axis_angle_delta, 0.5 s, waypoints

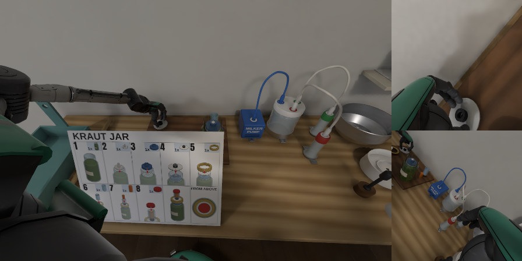R 447 -263 382, 1 0 -100, 71 70 1, 96, tips 15 -12 123, 21 106 124, 4 106 125, -13 107 122, -28 104 102. L 518 498 38, 0 1 -100, -98 -18 0, 36, tips 15 -21 125, 24 -72 126, 6 -73 126, -10 -40 66, -21 -39 60. Base. Head 30 42. Camera 103 41 576, 59 37 -72, 50 -87 -4

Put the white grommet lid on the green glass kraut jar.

right position: 0.0 0.0 0.0
left position: -0.1 0.0 -0.3; gripper: 3.6; thumb: 0.0 0.0 0.0; index: 0.0 0.0 0.0; middle: 0.0 0.0 0.0; ring: 0.0 0.0 -0.1; little: 0.0 0.0 0.0
base: 0.0 0.0 0.0
